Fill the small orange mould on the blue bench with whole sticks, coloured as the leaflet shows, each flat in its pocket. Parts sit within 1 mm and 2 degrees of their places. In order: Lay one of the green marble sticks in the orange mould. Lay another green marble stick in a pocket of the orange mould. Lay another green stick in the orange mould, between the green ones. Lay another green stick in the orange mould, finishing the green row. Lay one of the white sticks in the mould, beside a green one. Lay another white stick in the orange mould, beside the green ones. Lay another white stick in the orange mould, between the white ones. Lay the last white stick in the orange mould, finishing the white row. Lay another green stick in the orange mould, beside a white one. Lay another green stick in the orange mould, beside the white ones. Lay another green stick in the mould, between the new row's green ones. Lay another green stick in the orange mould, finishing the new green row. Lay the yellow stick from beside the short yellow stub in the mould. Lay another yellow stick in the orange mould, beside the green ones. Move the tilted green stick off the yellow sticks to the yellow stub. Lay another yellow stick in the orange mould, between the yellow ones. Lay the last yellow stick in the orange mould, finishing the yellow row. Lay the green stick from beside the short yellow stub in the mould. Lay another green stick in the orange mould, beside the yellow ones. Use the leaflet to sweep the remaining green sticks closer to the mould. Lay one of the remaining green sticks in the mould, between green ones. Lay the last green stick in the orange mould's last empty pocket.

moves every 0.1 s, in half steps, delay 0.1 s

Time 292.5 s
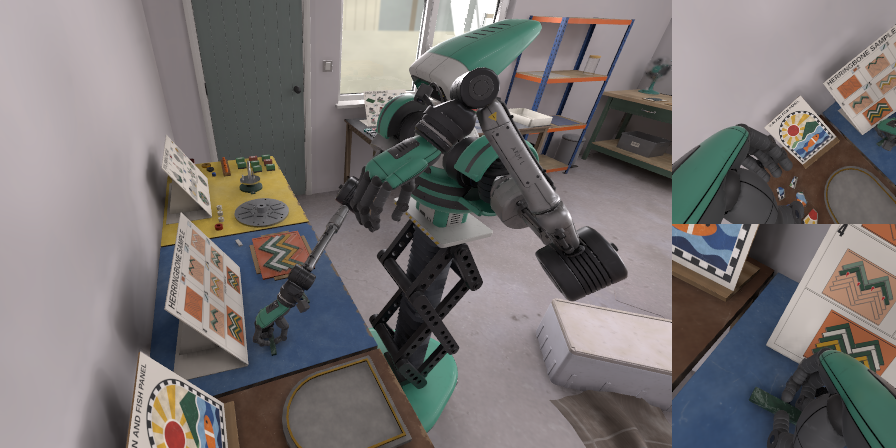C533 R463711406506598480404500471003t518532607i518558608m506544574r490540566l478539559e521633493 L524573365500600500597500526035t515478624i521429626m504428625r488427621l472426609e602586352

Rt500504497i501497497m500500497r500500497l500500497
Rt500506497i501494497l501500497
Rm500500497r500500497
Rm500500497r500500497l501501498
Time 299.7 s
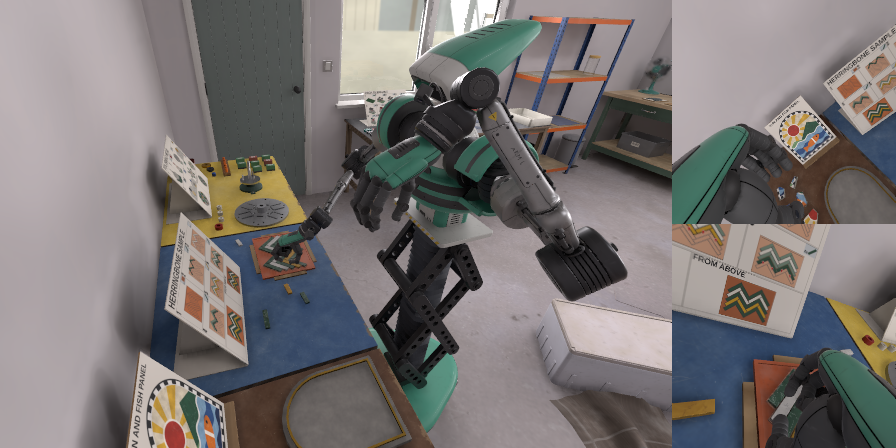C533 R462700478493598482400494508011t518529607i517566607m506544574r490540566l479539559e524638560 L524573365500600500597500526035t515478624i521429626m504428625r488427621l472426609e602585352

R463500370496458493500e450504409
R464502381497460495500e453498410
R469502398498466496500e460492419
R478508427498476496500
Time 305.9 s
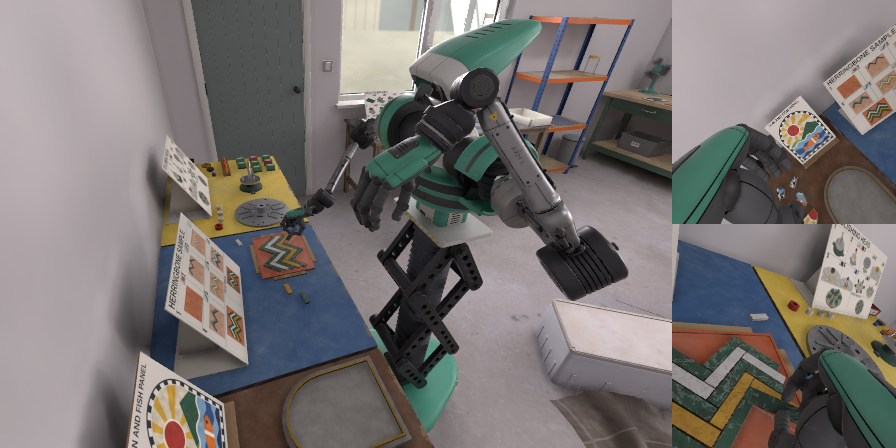C533 R464701534483598492408487538003t517533607i519559608m507545563r490542556l478542551e533613590 L524573365500600500597500526035t515478624i521429626m504428625r488427621l472426609e603585352

R501526513502502499500
hold
hold
hold
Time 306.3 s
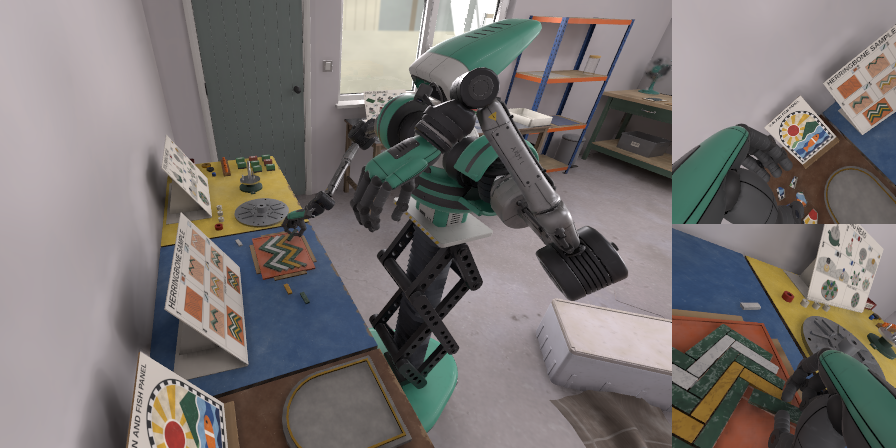C533 R464705536483598493409487539003t517533607i519559608m507545563r490542556l478542551e534614590 L524573365500600500597500526035t515478624i521429626m504428625r488427621l472426609e603585352

R496504500499510503500
R491510500500516504500
R490512499500514504500
R492510502
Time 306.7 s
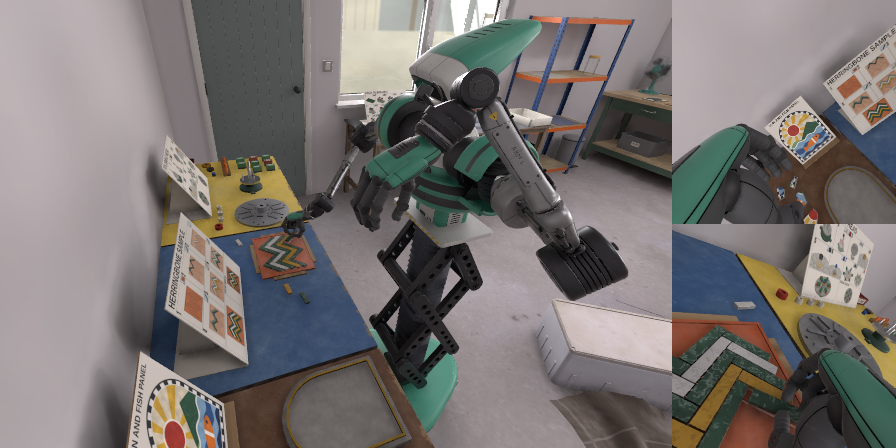C533 R463707537481598494412486546003t517533607i519559608m507545563r490542556l478542551e535617588 L524573365500600500597500526035t515478624i521429626m504428625r488427621l472426609e602585352

R495508503
R496508502
R497508499498500501500
R500506496
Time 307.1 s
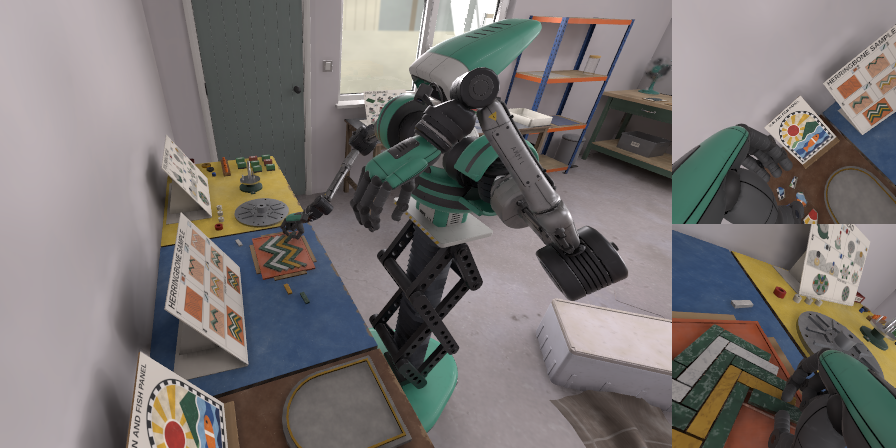C533 R462708537480598494413485547003t517533607i519559608m507545563r490542556l478542551e535619587 L524573365500600500597500526035t515478624i521429626m504428625r488427621l472426609e602585352

R502502495496498502500t501505498i501494496r500501500
R502502495495498503500
R501500497
hold
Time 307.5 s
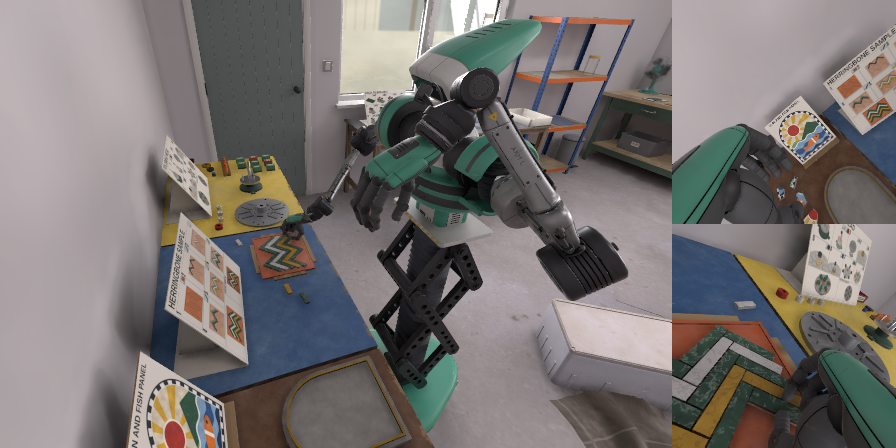C533 R462709536479597491413485547004t517533607i518559608m507545563r490543556l478542551e535620587 L524573365500600500597500526035t515478624i521429626m504428625r488427621l472426609e602585352

hold
hold
Rt501503499i501497499
Rt501500500i500499500
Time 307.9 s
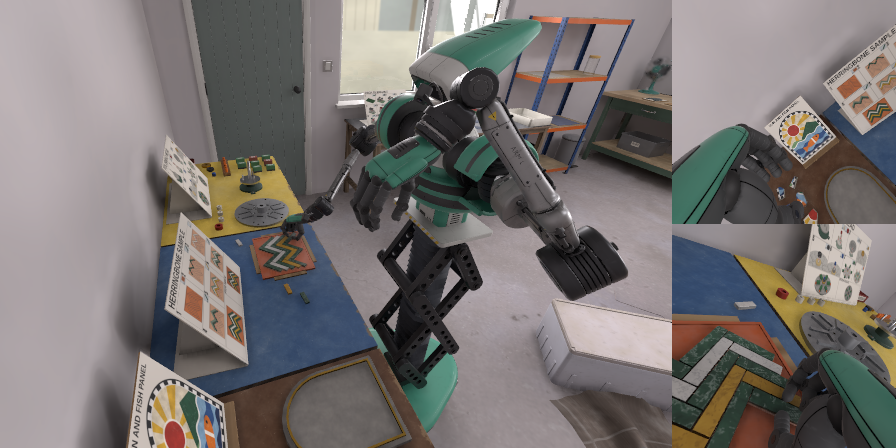C533 R462709536479597491413485547004t517533607i519558607m507545563r490543556l478542550e535620587 L524573365500600500597500526035t515478624i521429626m504428625r488427621l472426609e602585352

Rt500499500i500501500
Rt500498500i500502500
Rt500497500i500503500
R500500500t500496500i500503500
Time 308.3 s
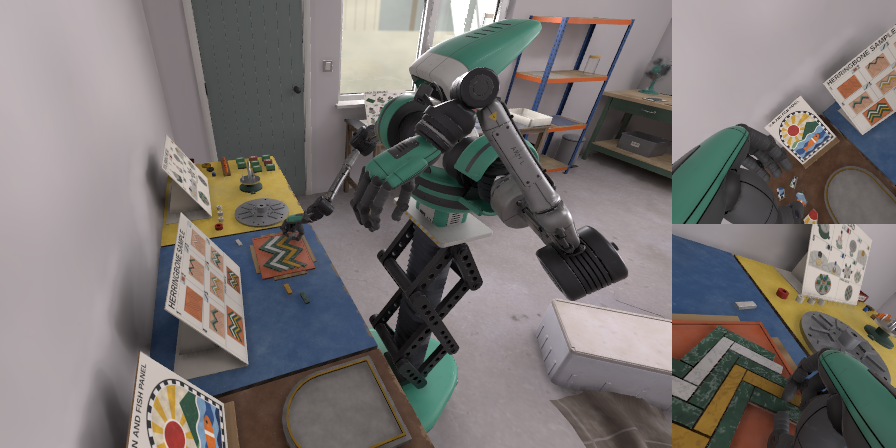C533 R462709536479597491413485547006t517532607i519560608m507545563r490543556l478542550e535620587 L524573365500600500597500526035t515478624i521429626m504428625r488427621l472426609e602585352

Ri499504500m500500502r500499501l500499501
Rm500499505r500500503l501497503
Rm500498507r500499504l500499504
Rm500499507r500497505l501498504
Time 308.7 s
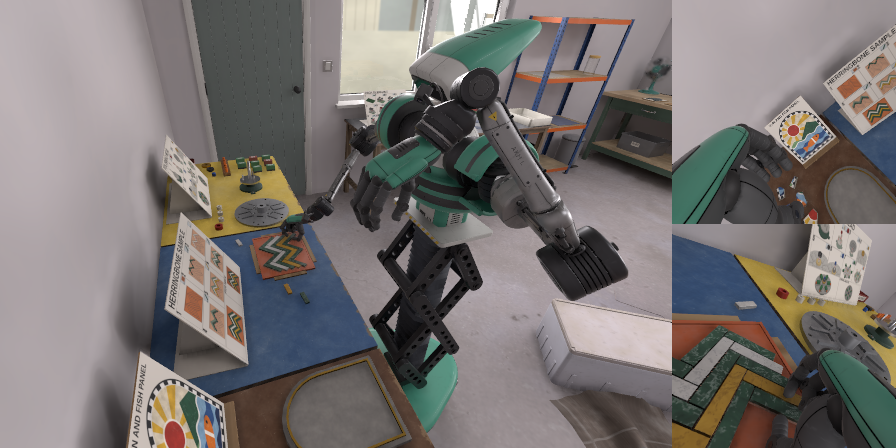C533 R462709536479597491413485547011t517528607i518564608m507544566r490542558l478540552e535620587 L524573365500600500597500526035t515478624i521429626m504428625r488427621l472426609e603585352

Rt500501500i500501500m500500506r500498506l501499505
hold
Rr500501503l500500503
Rr500500502
